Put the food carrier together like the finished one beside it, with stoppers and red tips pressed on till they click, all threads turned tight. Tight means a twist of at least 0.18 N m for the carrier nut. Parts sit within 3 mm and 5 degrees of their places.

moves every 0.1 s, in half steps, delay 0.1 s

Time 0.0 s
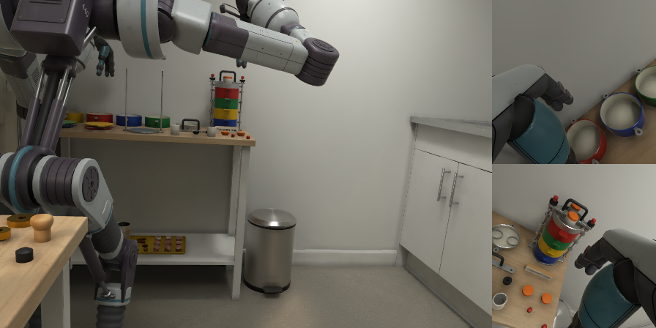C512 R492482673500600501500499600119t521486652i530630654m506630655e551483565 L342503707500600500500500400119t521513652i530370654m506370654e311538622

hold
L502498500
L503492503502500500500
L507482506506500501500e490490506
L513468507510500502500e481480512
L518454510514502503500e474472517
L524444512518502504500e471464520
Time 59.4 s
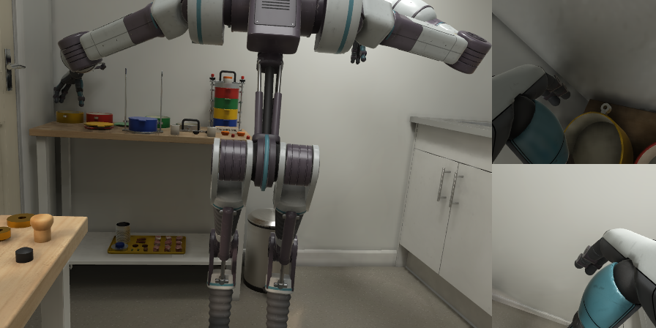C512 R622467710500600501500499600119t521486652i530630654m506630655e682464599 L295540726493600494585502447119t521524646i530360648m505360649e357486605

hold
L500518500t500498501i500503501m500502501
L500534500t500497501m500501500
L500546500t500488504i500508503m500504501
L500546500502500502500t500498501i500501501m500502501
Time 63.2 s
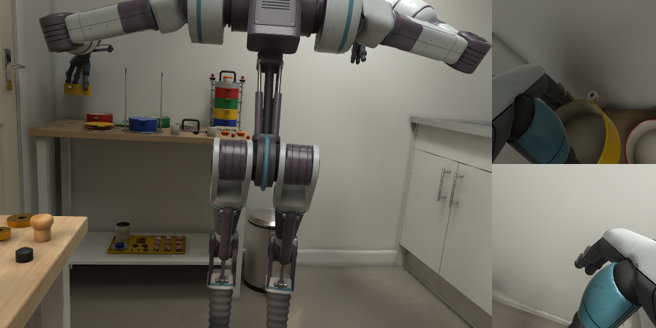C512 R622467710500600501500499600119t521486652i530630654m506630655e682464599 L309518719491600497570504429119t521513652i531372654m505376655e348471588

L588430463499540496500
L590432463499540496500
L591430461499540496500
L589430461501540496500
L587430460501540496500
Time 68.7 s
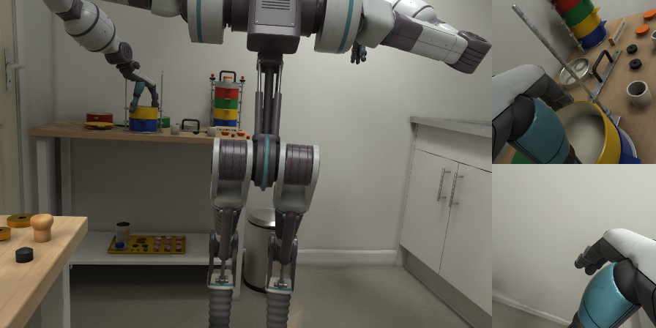C512 R622467710500600501500499600119t521486652i530630654m506630655e682464599 L392537684500600509448507415118t522512652i530373654m505375654e344432563

Li500510503
hold
hold
L500500502500500500500
hold
hold
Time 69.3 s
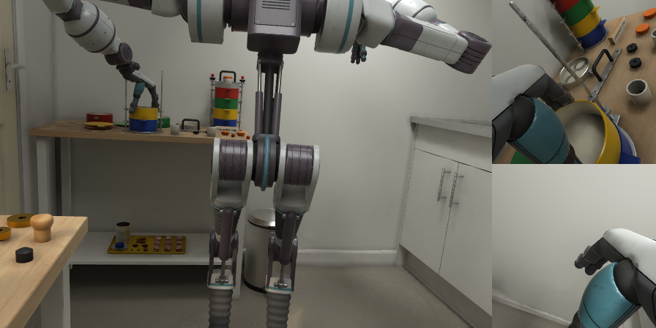C512 R622467709500600501500499600119t521486652i530630654m506630655e682464599 L392537684500600509448508415118t522512652i531373655m506375654e344432563

hold
L500500500
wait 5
Lm501511501
L500500500
hold
Lt500486504i499506502m500506501
Lt500499500i500501500m500501500
Lt500501500i500499500m500499500
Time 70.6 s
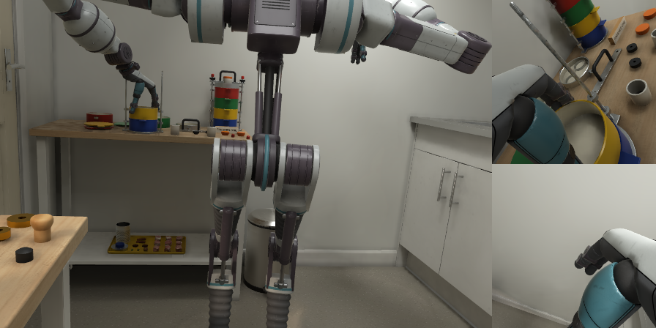C512 R622467710500600501500499600119t521486652i530630654m506630655e682464599 L392537684500600509448508415118t522511653i531372654m506374655e344432563

hold
Lt500501500i500498499m500498500
Li500497499
Lt500503499i500493497m500495499
Lt500507496i500488493m500492497
Lt500511494i499487492m500489495
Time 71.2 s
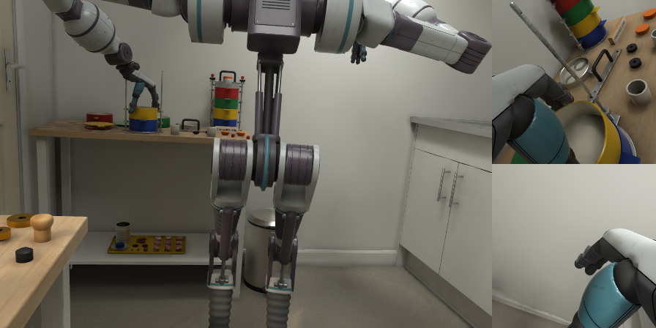C512 R622467710500600501500499600119t521486652i530630654m506630655e682464599 L392537684500600509448508415119t522517651i531368653m506368653e344432563

Lt500511493i500484490m500489493
Lt497510493i500489492m500489492
Lt500508495i500493495m500491494
L500488500t500505497i500498498m500494496
L502464502498500500500
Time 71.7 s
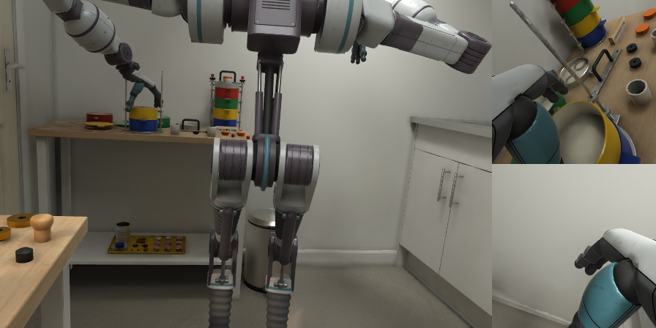C512 R622467710500600501500499600119t521486652i530630654m506630655e682464599 L392537684500600509448508415119t521530642i530352642m505354644e344432563

L502434502i500501500
L502408502
L498394500500498500500
L490388500500494500500
L475406501498484500500
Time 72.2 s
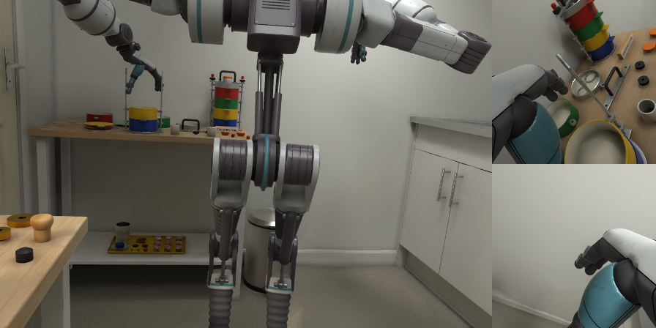C512 R622467710500600501500499600119t521486652i530630654m506630655e682464599 L392513684499600509449507414119t521532642i530353642m505352643e346421557

L457438500497472497500
L442474501497464497500
L436502502498462500500
L436522502498462500500e508472500
L436540500498460500500e503488505
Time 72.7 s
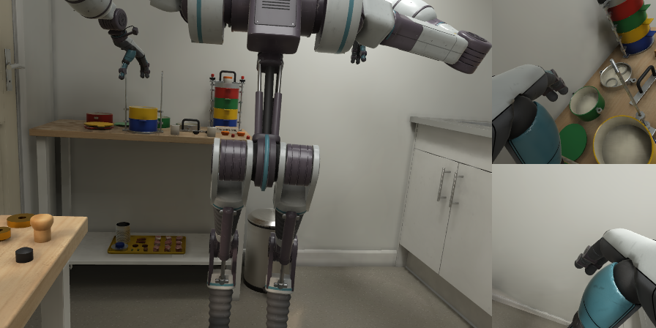C512 R622467710500600501500499600119t521486652i530630654m506630655e682464599 L379506684499600506474506404119t521532642i530353642m505352643e349412553

L434550500498460500500e500498510
L437558498498462500500e495512511
L437562498498462502500e490530508
L436562500500460502500
L436562500500460502500
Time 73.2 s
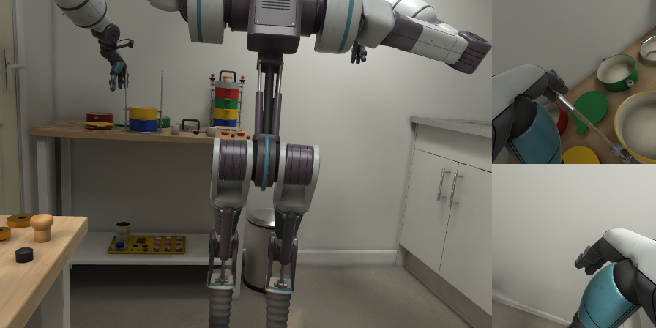C512 R622467710500600501500499600119t521486652i530630654m506630655e682464599 L363519684498600503509503400119t521532642i530353642m505352643e348413555

L436562500500460502500
L439568498498464502500
L445580500497468503500
L459582501499476504500
L479574501500486502500
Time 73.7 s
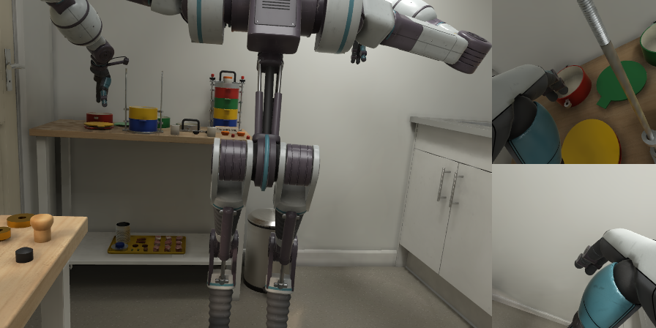C512 R622467710500600501500499600119t521486652i530630654m506630655e682464599 L347537683497600501540502409119t521532642i530353642m505352643e345425559

L494552499
L500526498
hold
hold
hold
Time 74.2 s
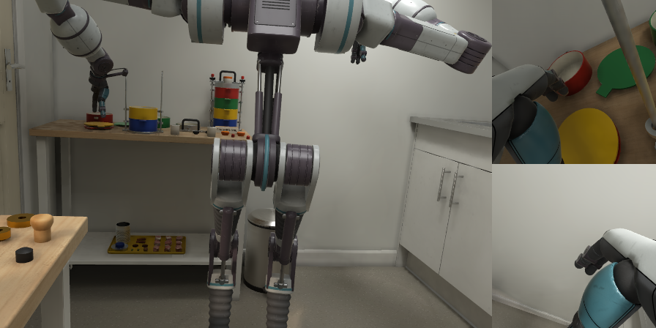C512 R622467710500600501500499600119t521486652i530630654m506630655e682464599 L346546683496600501544502410119t521532642i530353642m505352643e344432562

hold
L502516500
L502532500
L500544500
L498544502502498500500
L500544500
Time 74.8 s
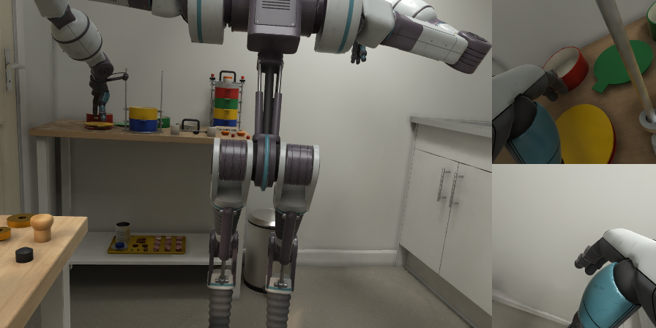C512 R622467710500600501500499600119t521486652i530630654m506630655e682464599 L346552684496600501544502410119t521532642i530353642m505352643e343436564

L502536500
L502520500
L500508500
hold
hold
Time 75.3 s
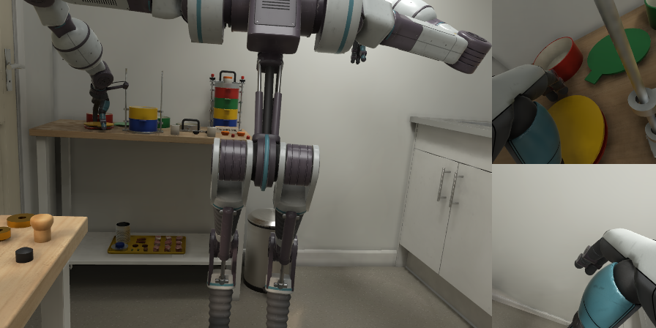C512 R622467710500600501500499600119t521486652i530630654m506630655e682464599 L346559684496600502544503410119t521532642i530353642m505352643e343439566

Lt500498501i500500501m500502502
Lt500494503i500504503m500505504
Lt500491505i500507506m500509506
Lt500489506i500510507m500511507
Lt500492505i500511507m500511507
Lt500498501i500504502m500500499
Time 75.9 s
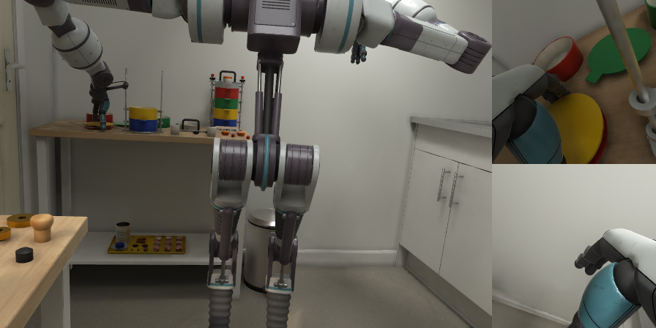C512 R622467710500600501500499600119t521486652i530630654m506630655e682464599 L346558684496600502544503410119t521524646i530360648m505361651e343439566

Lt500502498i499501500m500499498
Lt500499499i499502500m501499498
Lt500498499m501501499
Lt500494502i500506502m500505502
Lt500494502
hold
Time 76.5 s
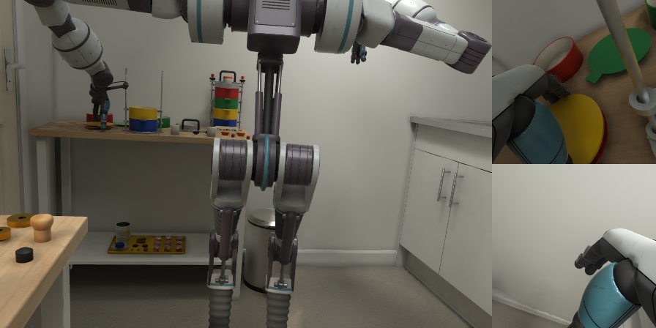C512 R622467710500600501500499600119t521486652i530630654m506630655e682464599 L346558684496600502544503410119t522522646i530362649m506362650e343439566

L500500500i500505502
L500496500t499497501
L500488500
L500466500
L500442500
L500414500
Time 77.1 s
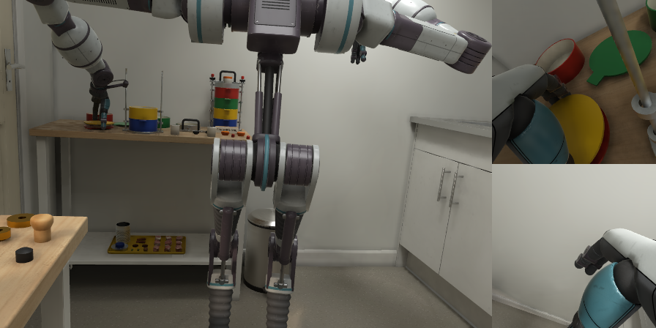C512 R622467710500600501500499600119t521486652i530630654m506630655e682464599 L346554684496600502544503410119t521522646i530362649m505362650e344435564

L502396500
L502386500e510442465
L504386499500502500500e512446466
L513386499500504500500
L523388499500504500500
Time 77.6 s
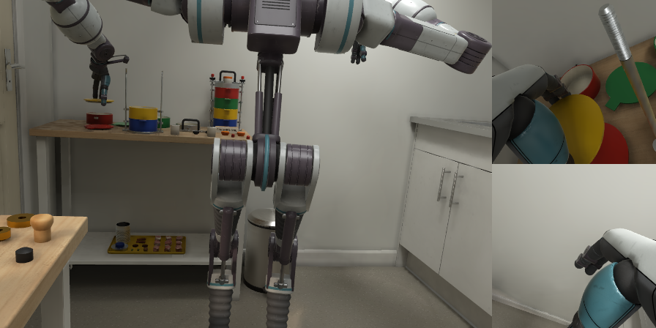C512 R622467710500600501500499600119t521486652i530630654m506630655e682464599 L346527684496600502544504410119t521522646i530362649m505362650e346420555

L531390499498504500500
L535390500498506500500
L537392500500508498500
L541394499500508498500e514468474
L554404498500508500500
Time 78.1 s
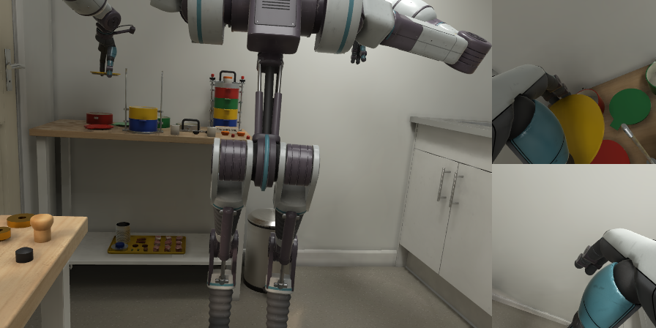C512 R622467710500600501500499600119t521486652i530630654m506630655e682464599 L354501683496600502540503408119t521522646i530362649m505362650e350410550

L572416500500512500500
L590442500498516500500
L605464499498518498500t498496501m501504501
L611486498500518498500
L609504498500518498500
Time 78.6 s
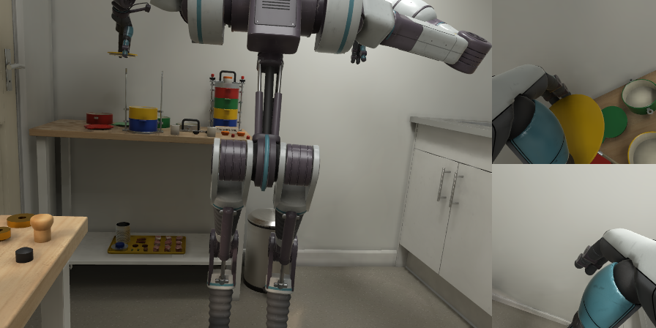C512 R622467710500600501500499600119t521486652i530630654m506630655e682464599 L374482683496600502529503404119t521522646i530362649m506362650e351407548

L589540497500516500500
L560574499498510500500
L529600500
L510612502500502498500
L502614500
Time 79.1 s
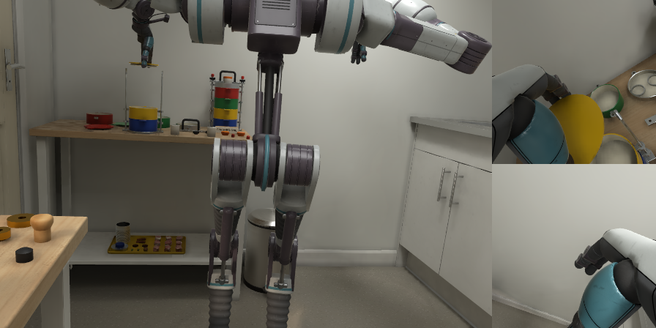C512 R622467710500600501500499600119t521486652i530630654m506630655e682464599 L393498683496600502518503402119t520522646i530362649m506362650e347417557

L500614500
L500612500
L500608500
L498588500t500496501i500504502
L498564500
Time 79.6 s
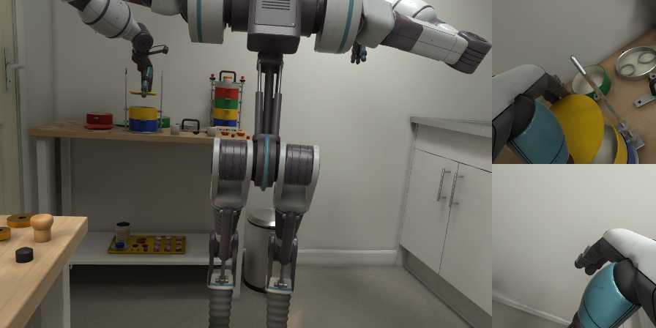C512 R622467710500600501500499600119t521486652i530630654m506630655e682464599 L394527683497600502518503402119t520522646i530362649m506362650e344430564

L500532498
L502510498
hold
hold
L500506498500500498500
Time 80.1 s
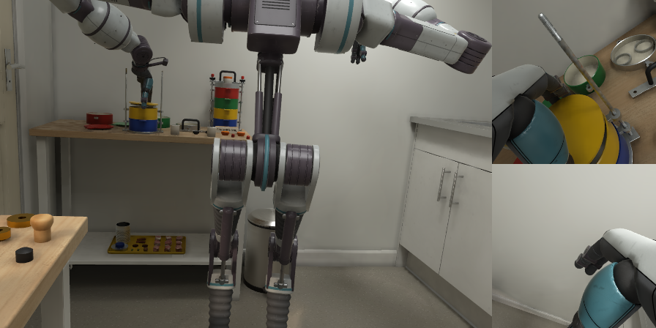C512 R622467710500600501500499600119t521486652i530630654m506630655e682464599 L394533682496600503518503402119t521522646i530361649m506362650e344432565

L499514496501498494500
L499518496
L500516498
hold
hold
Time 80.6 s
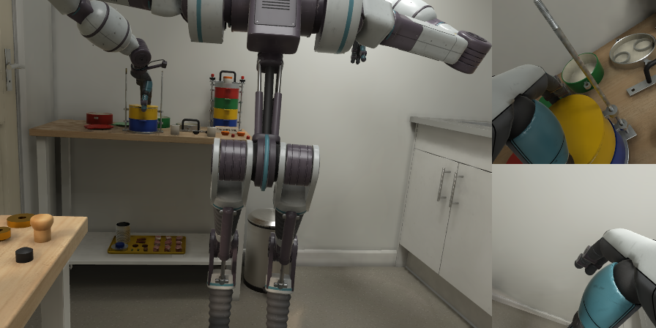C512 R622467710500600501500499600119t521486652i530630654m506630655e682464599 L394536682499600503519503402119t521522646i530361649m506362650e344433565

hold
L500502502
Lt501493502i499507502m500506501
L500506500t501482505i499514504m500510502
L500512500t501469507i499523506m500515503
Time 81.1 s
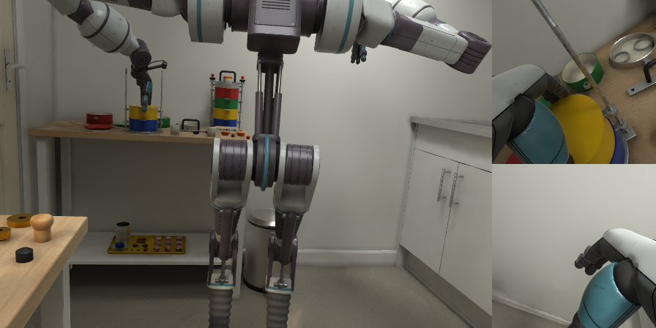C512 R622467710500600501500499600119t521486652i530630654m506630655e682464599 L394536682499600503519503402119t521521646i530362649m506362650e344433565

L500518500t500467507i499524507
L500520500t500466506i499525507m500516503
L498520500i499525507
L498522500
L498524500t501467506i499528507
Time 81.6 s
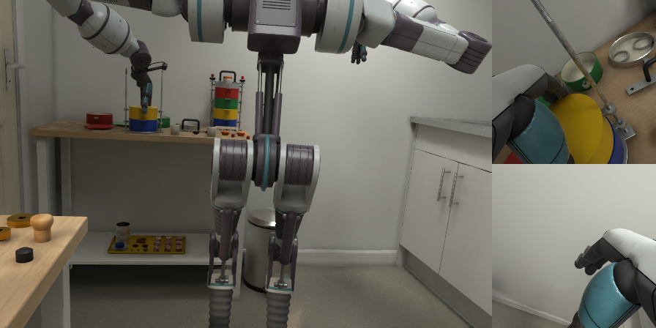C512 R622467709500600501500499600119t521486652i530630654m506630655e682464599 L394537682499600504519504402119t521520647i530362649m505363651e344434566

L498526500
L498526502
L498526502
L498526502
L498528502
hold
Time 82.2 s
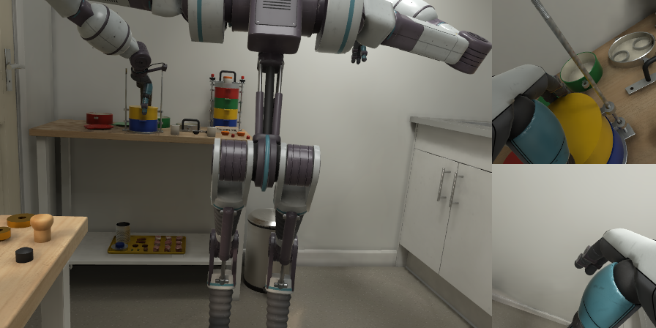C512 R623467709500600501500499600119t521486652i530630654m506630655e682464599 L394538682499600505518505402119t522519648i530361649m505363651e344434566

L498528502
L498528502
hold
L498528502
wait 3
Le499506512
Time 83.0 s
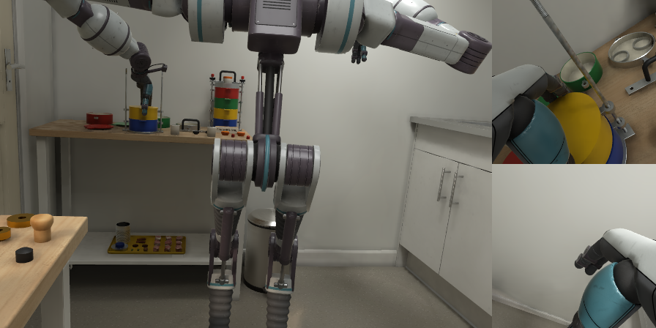C512 R623467709500600501500499600119t521486652i530630654m506630655e682464599 L394538682499600506518506402119t522519648i530361648m505363651e344434566

hold
Le500500516
hold
Le500498516
Le500498516
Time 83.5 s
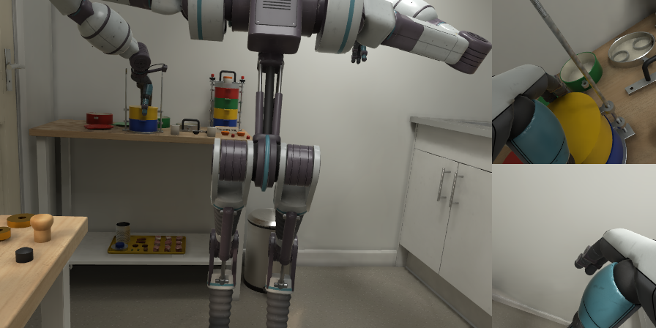C512 R623467709500600501500499600119t521486652i530630654m506630655e682464599 L394538682499600505518506402119t522519648i530361648m505363651e344431568

Le501492521
hold
Le500498516
Le503494523
Le503490523
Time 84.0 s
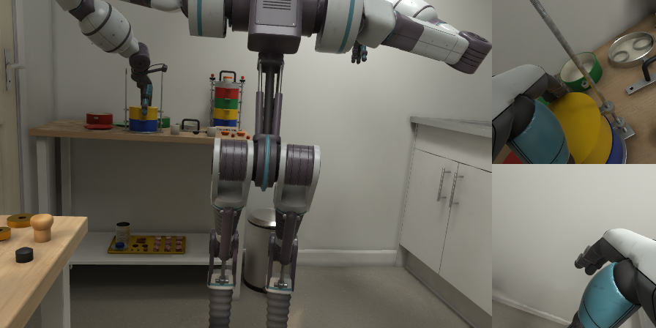C512 R622467709500600501500499600119t521486652i530630654m506630655e682464599 L394538682499600506518506402119t522519648i530361648m505363651e345424572

Le503488523
Le504488526
Le504490526
hold
hold
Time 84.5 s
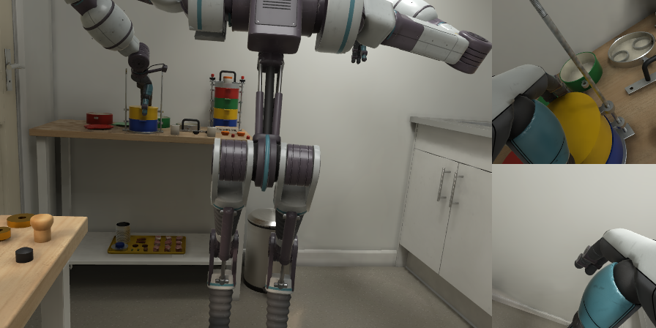C512 R623467709500600501500499600119t521486652i530630654m506630655e682464599 L394539682498600506518506402119t522519648i530361648m505363651e347418576

hold
L496514499t500479504i499519506m501510502
L496502499t500495502i500504502m500502501
L498502502t500501500i499500500m500500499
L498498502t499501499i500501500m500500499
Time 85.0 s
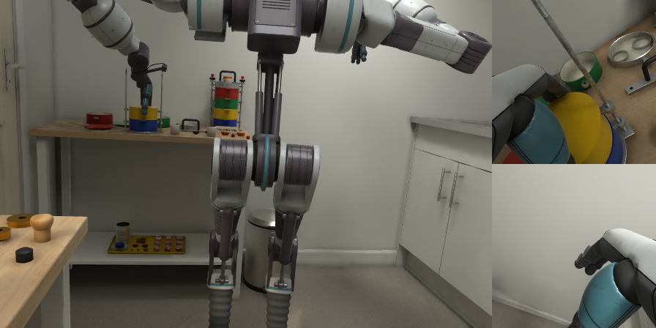C512 R622467710500600501500499600119t521486652i530630654m506630655e682464599 L394538682499600505518505402119t522520648i531358647m505361650e347416577

L498476502t499500499i500501500m500500499e512460509
L498446502t499500499i500500499m500499499
L501412504t501503498i500497498m500497498
L503392507498498500500t500508495i500493495m500493494
L501386515498494500500t502511494i499492494m501491493e559372501
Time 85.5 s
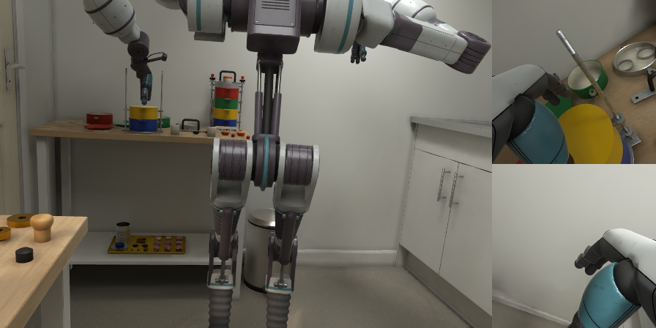C512 R622467710500600501500499600119t521486652i530630654m506630655e682464600 L393525683499600504519504402119t523523646i531357646m505359648e352404577

L499388522498488500500t499508496i499495496e568376509
L500390535500484500500t499505497e574382517
L500392543500480500500e581390522
L500398553498474500500e567420523
L500408562498470500500e528470521
